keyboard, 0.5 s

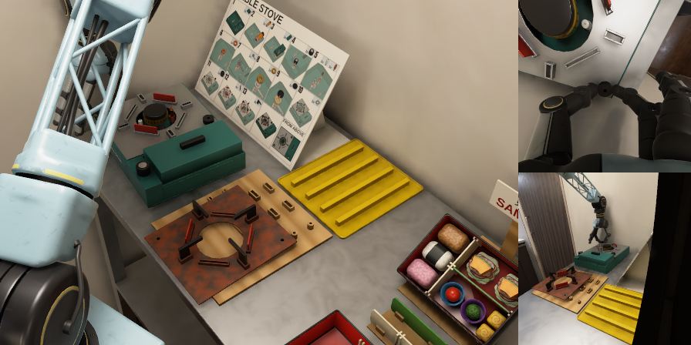R -372 875 1188, 0 100 -1, -65 -1 -76, 21, tips 0 -23 175, 30 95 176, 0 22 177, -30 108 170. Camera 969, 0 68 74, 100 -1 0

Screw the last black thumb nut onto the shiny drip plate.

> z3 thumb 0 -8 2 middle 0 13 4
